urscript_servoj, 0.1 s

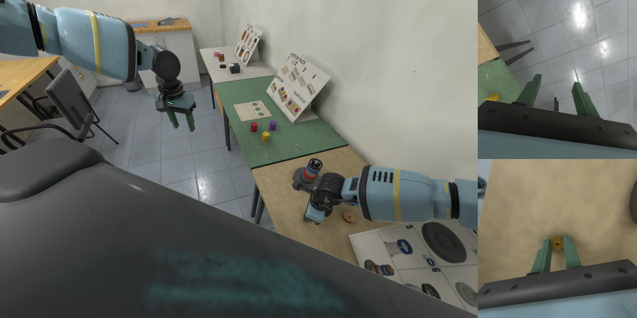R joints 96 23 -126 96 -99 54 -6, 407 -126 17, 0 0 -100, 99 -10 0, 22. L joints -34 130 26 100 116 -63 34, 449 389 260, 0 0 -100, -10 99 0, 55. Torso joints 508. Camera 96 29 629, 59 24 -77, 38 -92 0
servoj([1.6744, 0.3953, -2.1972, 1.6841, -1.7364, 0.9365, -0.1017]) # right
rq_move(205) # right
servoj([-0.5908, 2.2764, 0.4585, 1.7490, 2.0282, -1.0978, 0.5913]) # left
rq_move(128) # left
set_torso([0.508])

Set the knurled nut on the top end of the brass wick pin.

servoj([1.6827, 0.3992, -2.1941, 1.6932, -1.7309, 0.9425, -0.1012]) # right
rq_move(224) # right
servoj([-0.5895, 2.2758, 0.4587, 1.7491, 2.0282, -1.0984, 0.5912]) # left
